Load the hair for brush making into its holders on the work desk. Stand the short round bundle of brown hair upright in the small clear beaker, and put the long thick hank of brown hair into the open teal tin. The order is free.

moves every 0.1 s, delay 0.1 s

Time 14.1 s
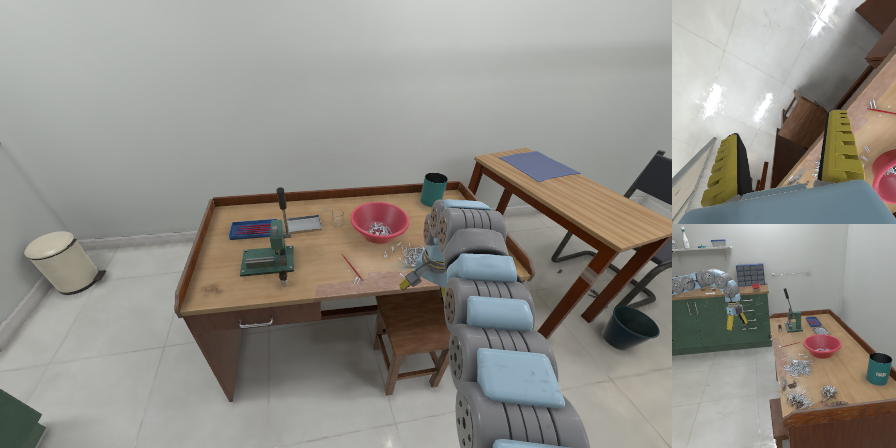C539 R558651372500600500419500559092e551583315

hold
B504500500
B513500500
B526500500
B538500500
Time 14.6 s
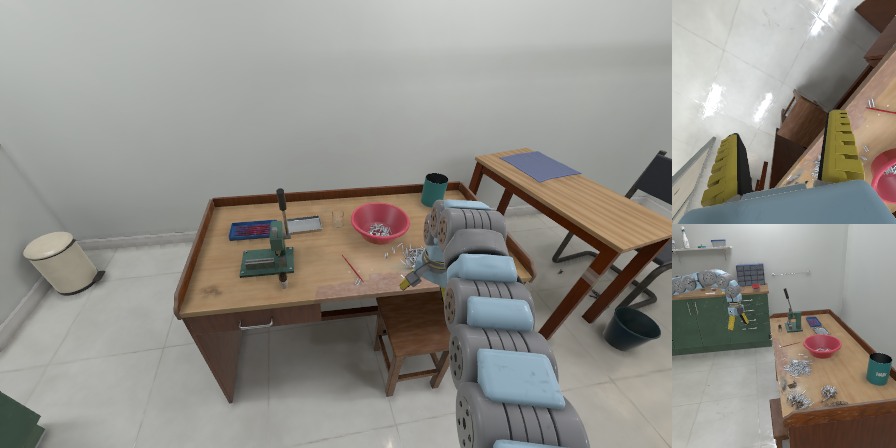C539 R558652371500600500419500559092e552583314

B548500501
B555500501
B559500501
B562500500
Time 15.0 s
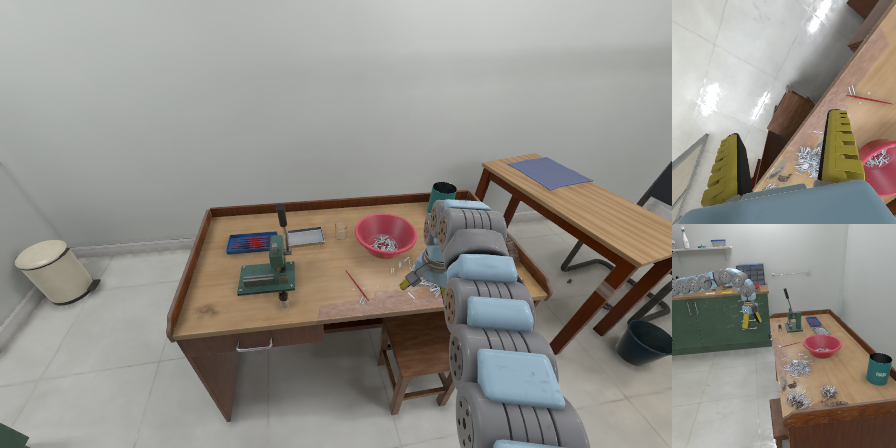C539 R558652372500600500419500559092e552583311

B561500500
B557500501
B550500501
B541499500
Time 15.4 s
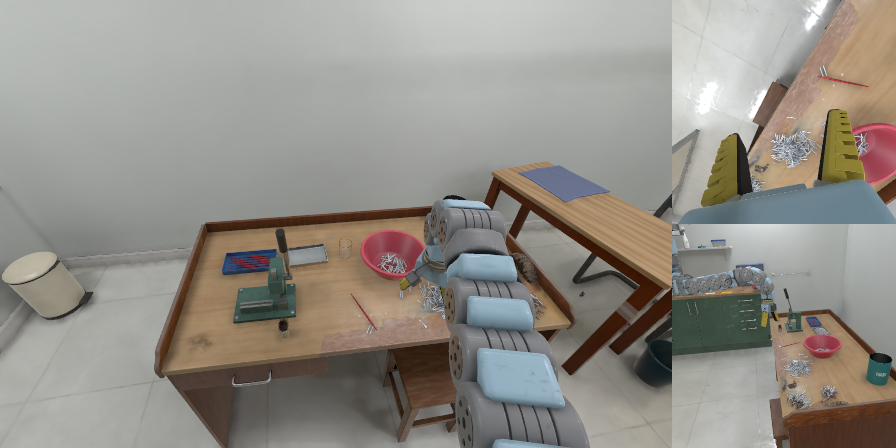C539 R558651372500600500419500559092e552583312

B530499500
B518501500
hold
hold
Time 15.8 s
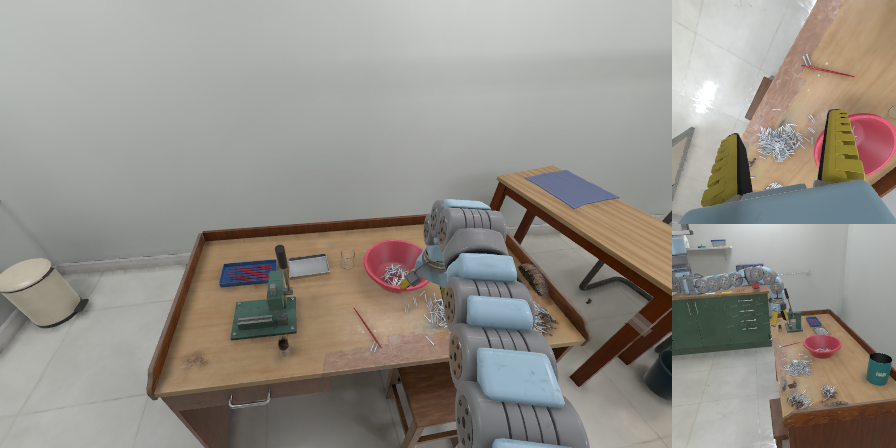C539 R558651372500600500419500559092e552583314

hold
hold
hold
hold
R497501500500501500500
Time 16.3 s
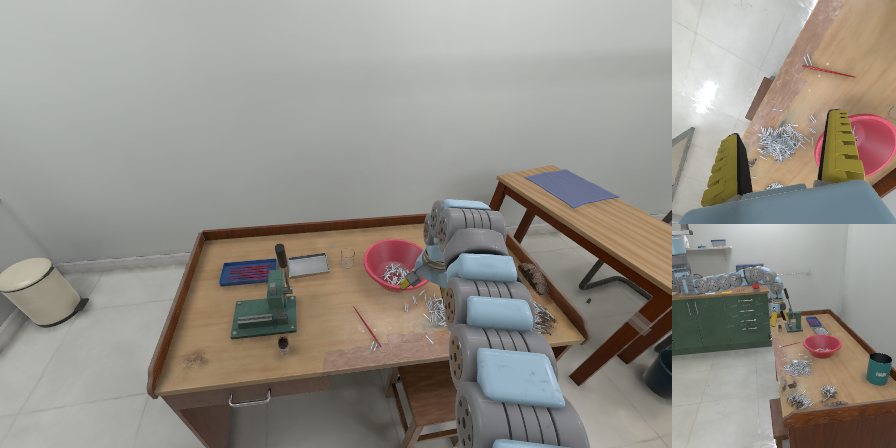C539 R558652372500600500419500559092e551583315

R494502500500504501500
R490504499500507502500
R486506498500510502496e497498497
R481508498501513502500e496497495
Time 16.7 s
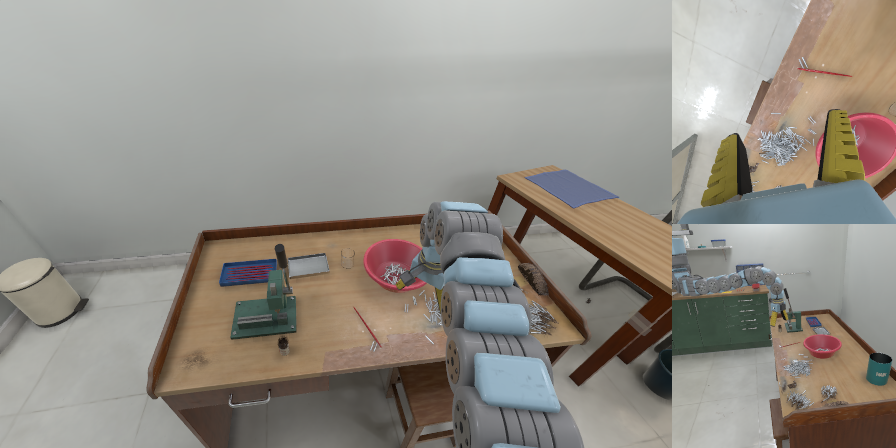C539 R554653371498600500424498565092e551585315

R478507498501516503494
R475508498501517504500e494503494
R475509498501517504500
R476508498501517503500
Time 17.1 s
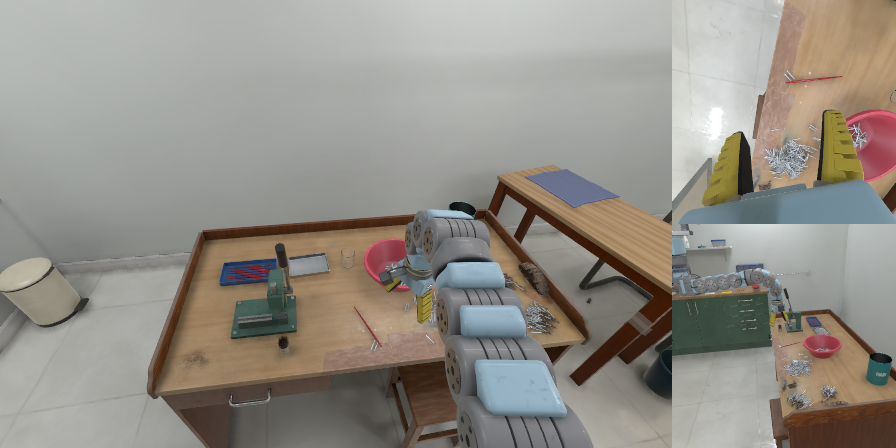C539 R544656370494600502443495582086e548584312

R475509497500517504495
R475510498500517504500
R476510498501517504500
R475510497501517504500
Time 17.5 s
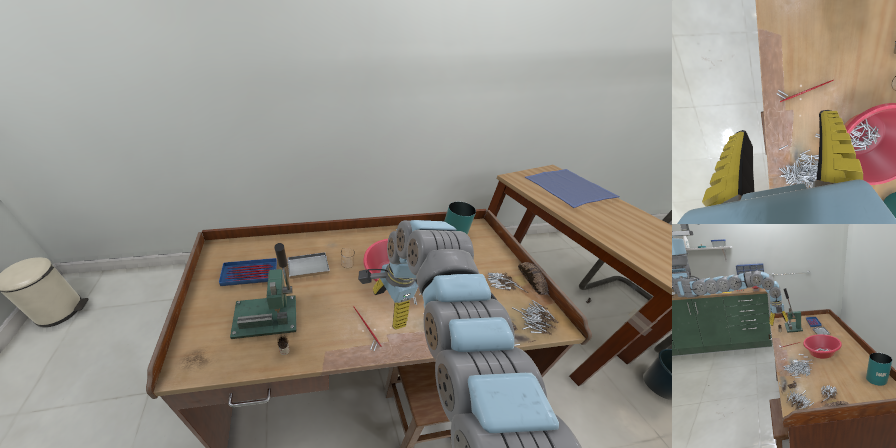C539 R533660369490599505467492594081e544588310

R475509498501517503495
R475508499501517503500
R477508499501516503500
R486505499501509502500
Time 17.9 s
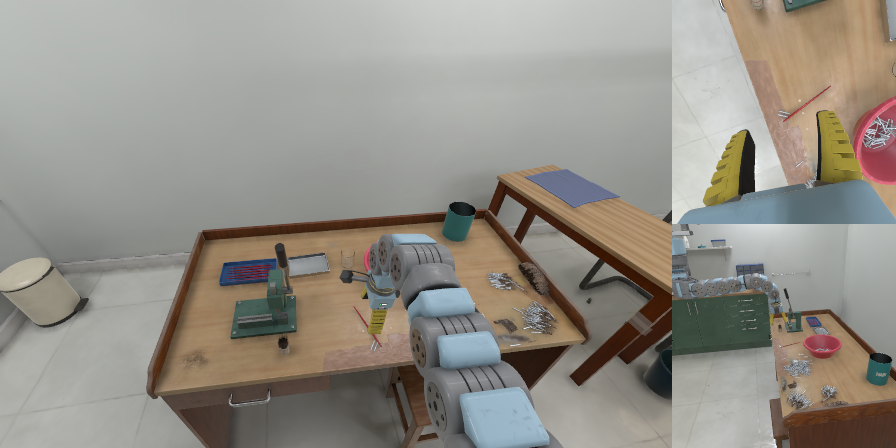C539 R522664369487599509493490599076e540592307

R494502500
Re498507499
R500500500e497512498
R501500499e497513498
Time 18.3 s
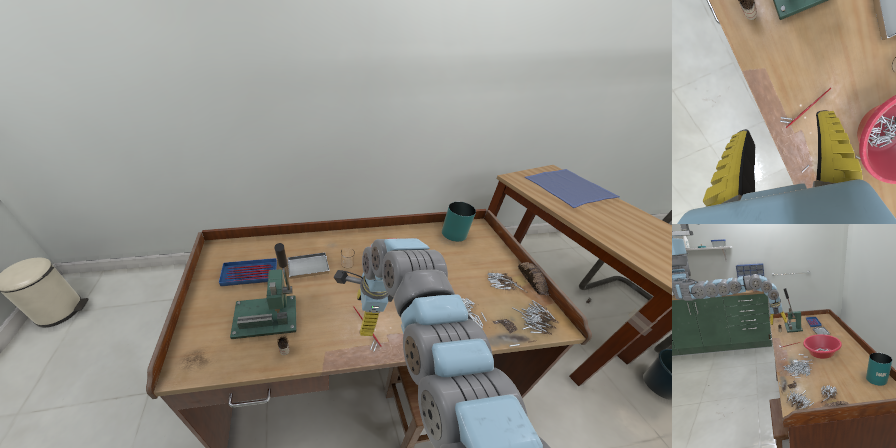C539 R519665368487599511498489599076e538594305

R502500499e496512498
Re497509500
R500500500500501500500
Re498504501
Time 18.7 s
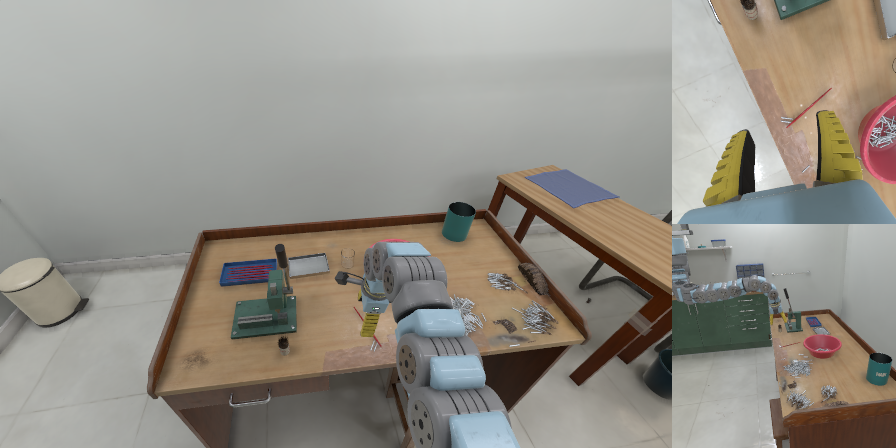C539 R520666368486598511498489599076e536600305

hold
Re497505501
hold
Re497505501
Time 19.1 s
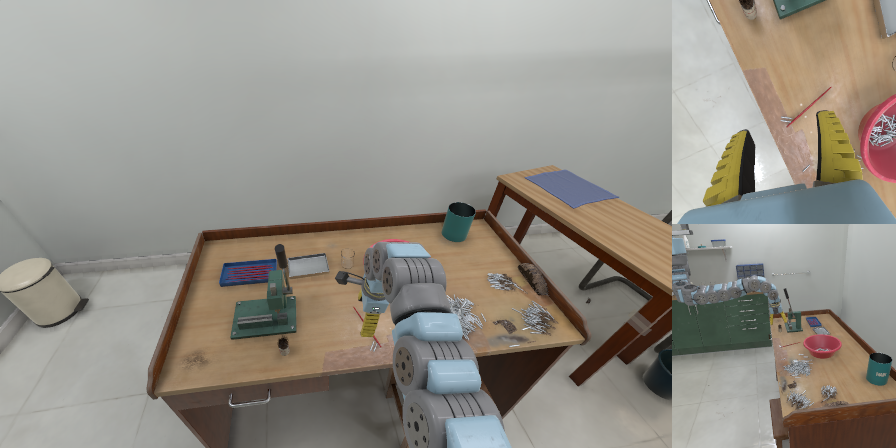C539 R520666368486598511499489599076e535601304

hold
Re497504501
hold
Re497504501
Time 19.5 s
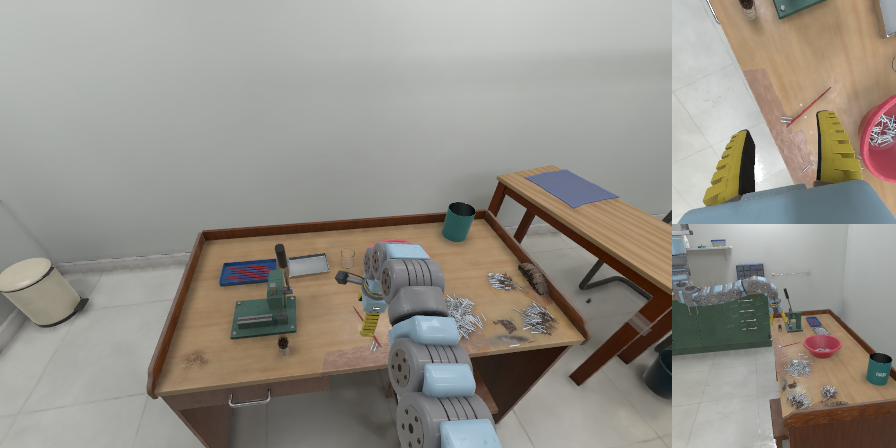C539 R520666368486598511499489599076e534603304

hold
Re496505501
R500500500
Re496504501
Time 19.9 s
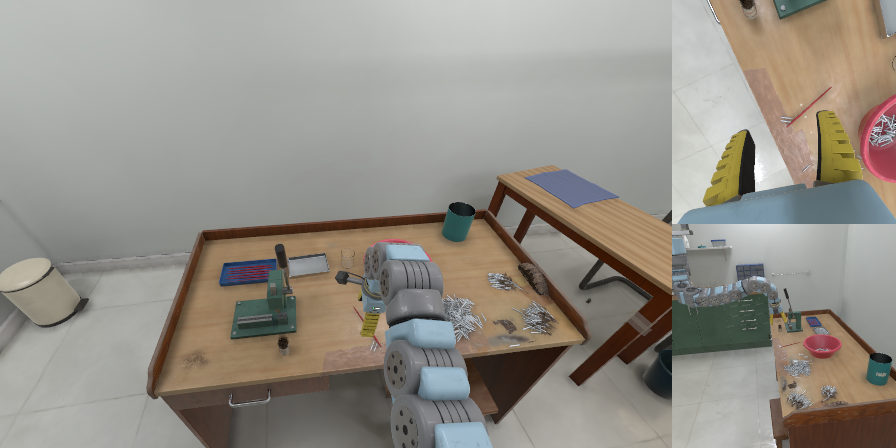C539 R519666368486598511499489599076e532605304

hold
Re496504501
hold
Re495504500
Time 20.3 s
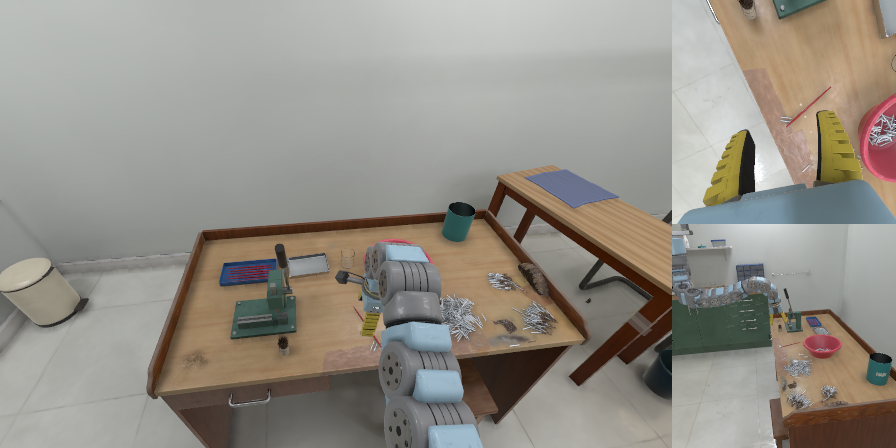C539 R520665368486598511499489599076e531606304

hold
Re495504500
hold
hold
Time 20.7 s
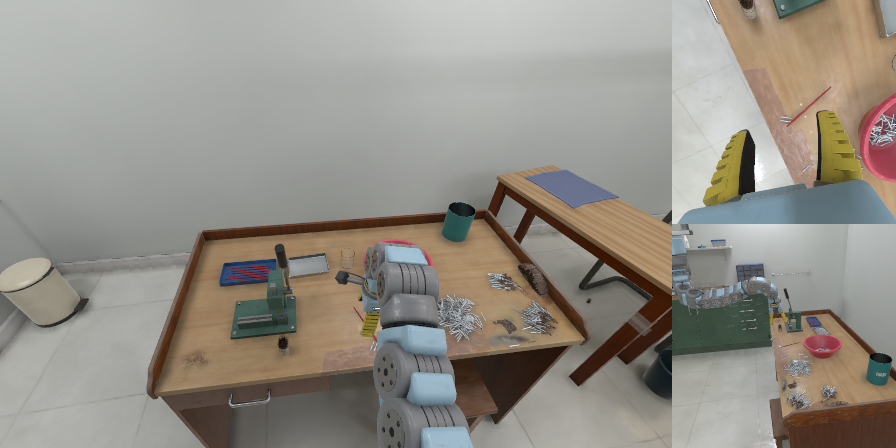C539 R520666368486598511499489599076e529608304

Re496503502
hold
Re495504502
hold
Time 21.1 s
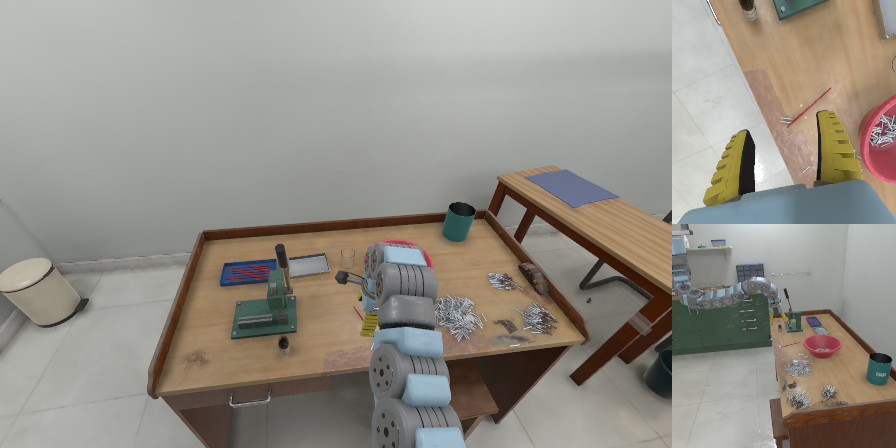C539 R520666368486598511499489599076e528609305

Re495504501
hold
hold
Re496503502
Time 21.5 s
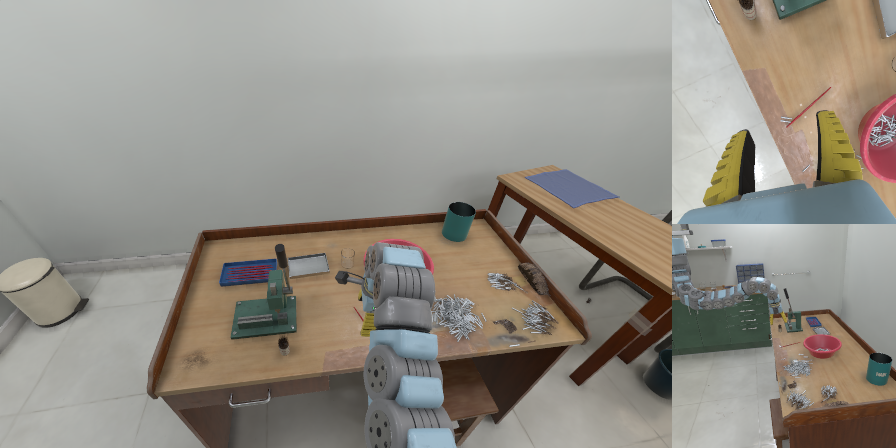C539 R520666368487598511499489599076e526611305

hold
Re495504502
hold
hold
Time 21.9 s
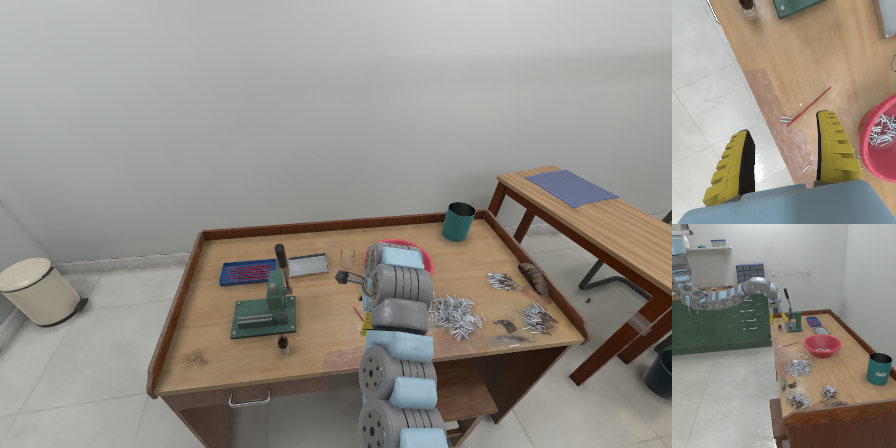C539 R520665368486598511499489599076e524612305

Re496503502
hold
hold
Re496503502
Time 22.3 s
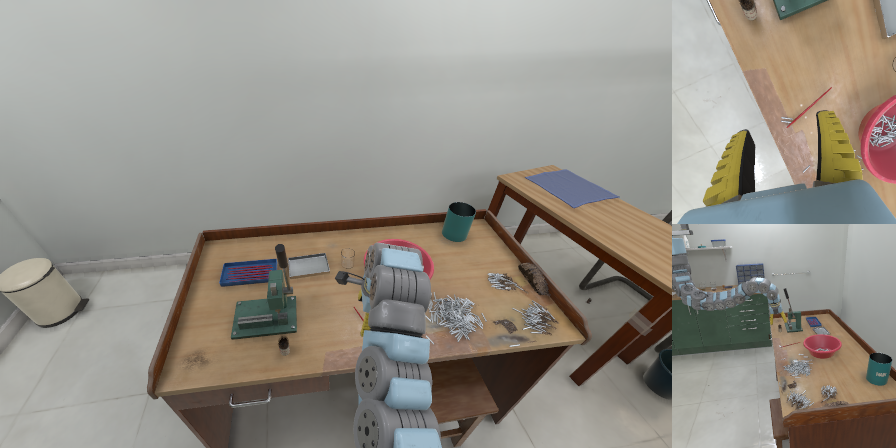C539 R520666368486598511499489599076e523613306

R500500500
R496502499500502500497
R488506498500508501500
R478508498500515503496
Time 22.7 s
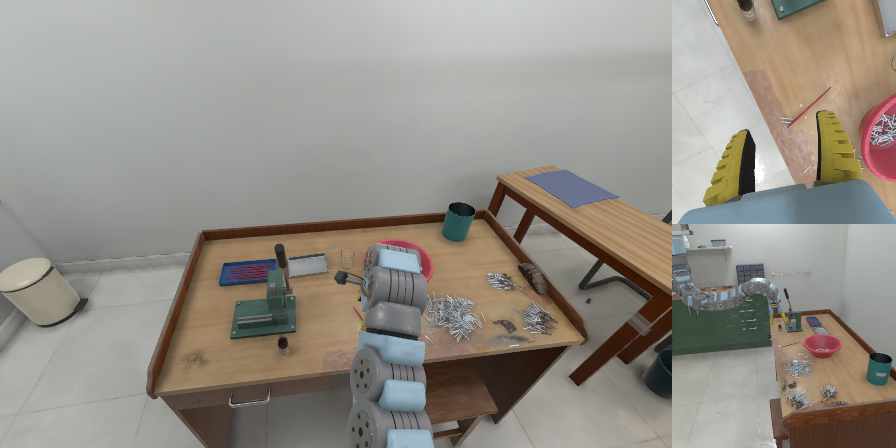C539 R518666368486598512502488599074e521614306

R475510498500517504500
R475510498501517503497
R475509498501517503500
R474509498500517503497
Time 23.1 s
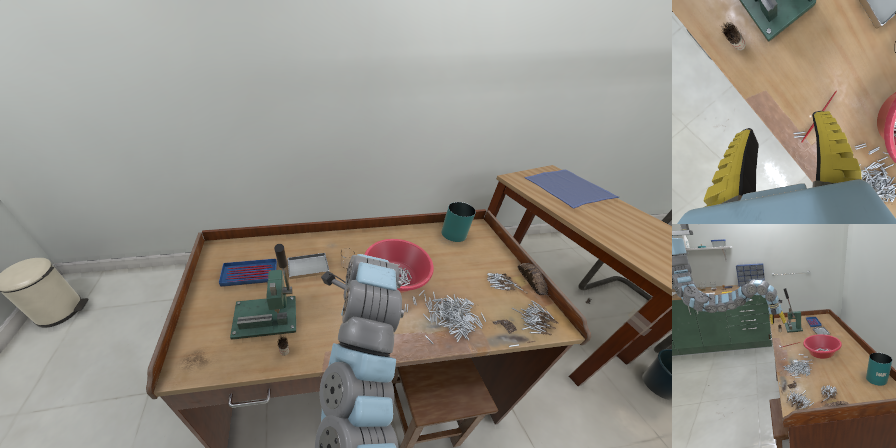C539 R507670367485597516528489595070e509620303

R477509499501518503500
R475509499501518503497
R474510497500517503500
R475509498501517503497
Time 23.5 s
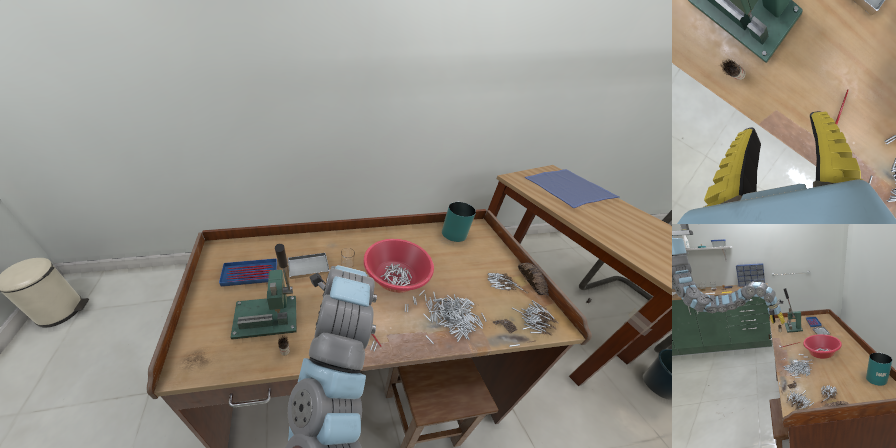C539 R496675366485597521553490584065e497625299

R476509498501517503500
R476509498501517503497
R476509498501517503500
R475510497501517503497
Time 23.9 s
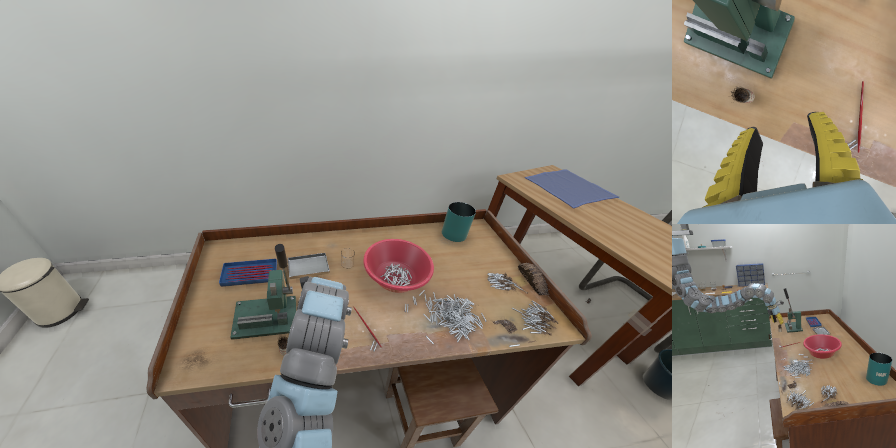C539 R485678365486596526574493567061e486629294

R475510497501517503500
R475509498501517503497
R477509499501517503500
R478509498501516503500
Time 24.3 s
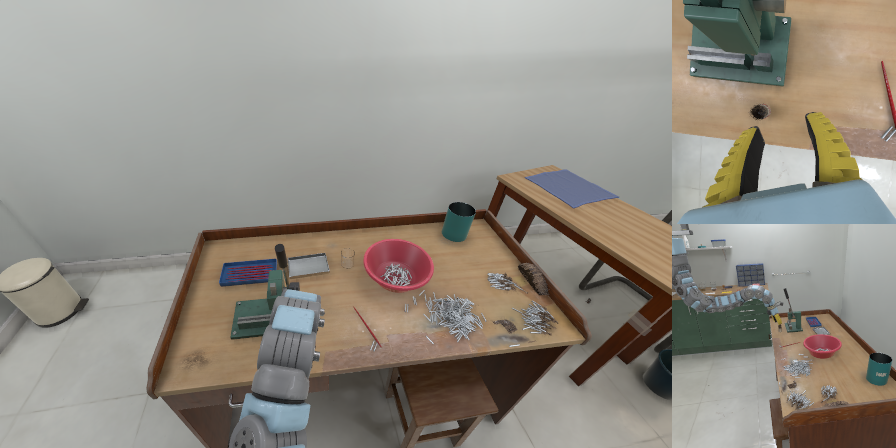C539 R474683364489595530590496544057e476632289

R481508498501513503500
R484506499501510502500
R490504499500507501500
R494502499500504501497
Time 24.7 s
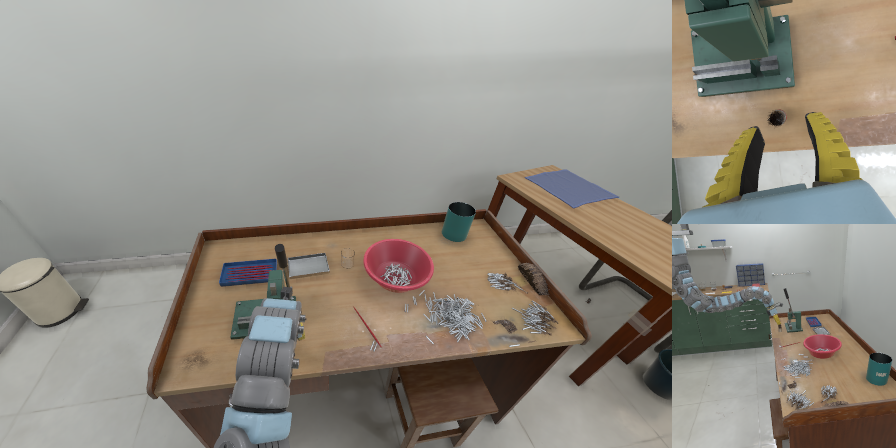C539 R466686364492594533596499527057e470634286

hold
hold
hold
hold
R497504502500500500497
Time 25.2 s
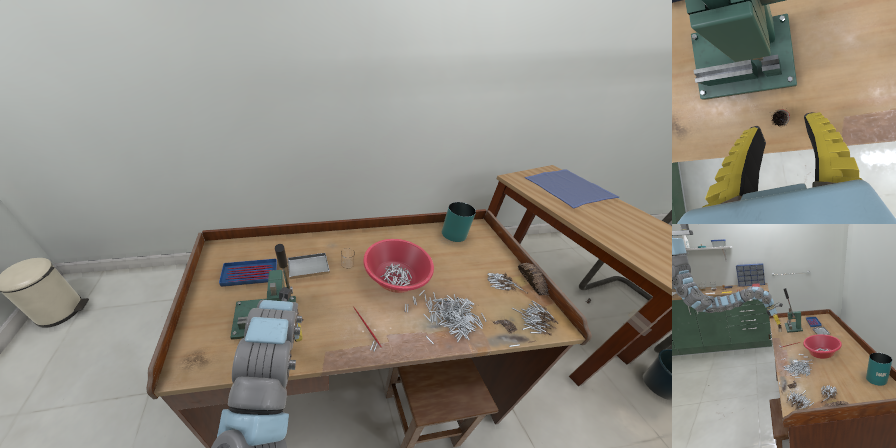C539 R466686363492594533597500524054e469635285

R495508505
R495512508500500500493
R496516509500500500490
R497515507
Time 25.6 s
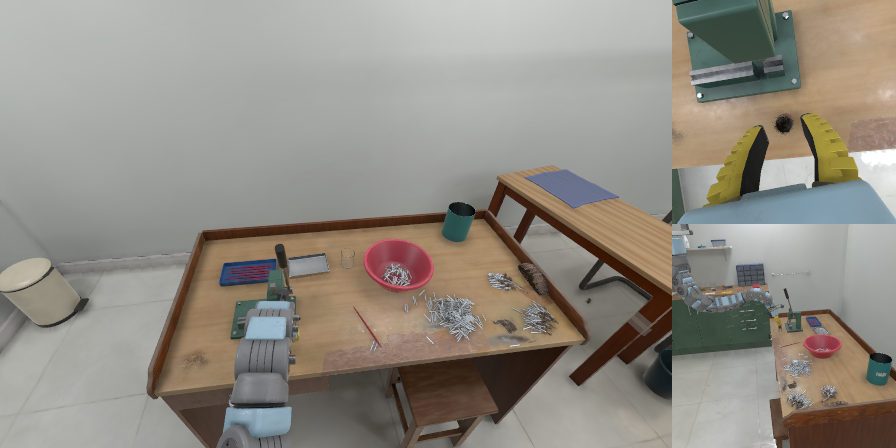C539 R463691366492594533597500524044e471636287

R499510504501500501500
R500505502
hold
hold
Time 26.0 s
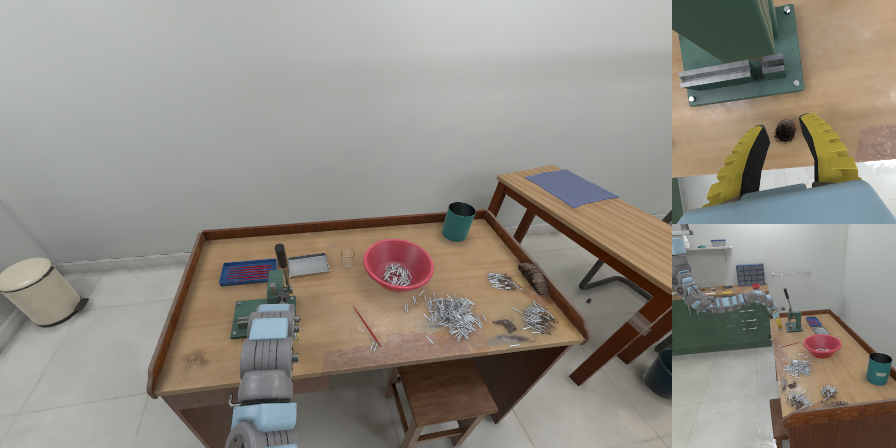C539 R463695367492594533597500524043e473638289

R500500500500500500467
hold
hold
hold
hold
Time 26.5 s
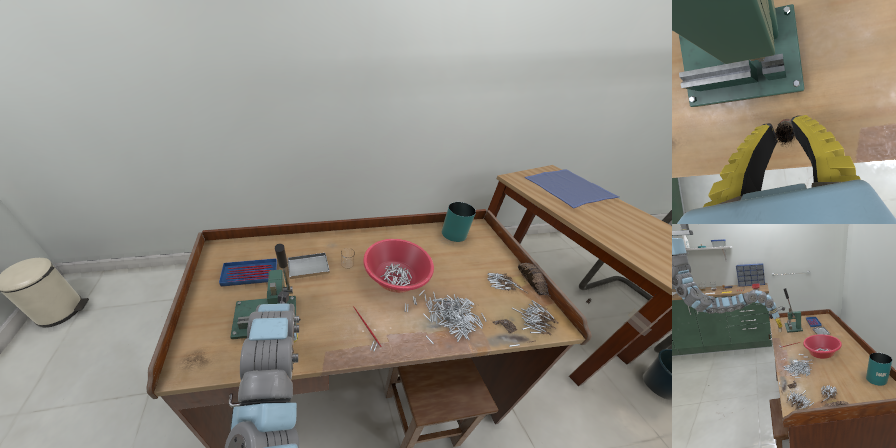C539 R463695367492594533597500524022e473638289

hold
hold
R500500500500500500494
R500500500500500500504
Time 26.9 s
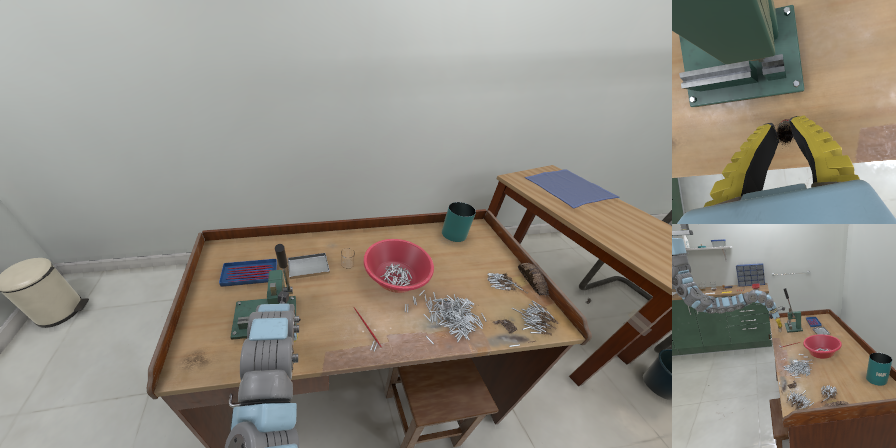C539 R463695367492594533597500524018e473638289

hold
hold
hold
hold
R500496500
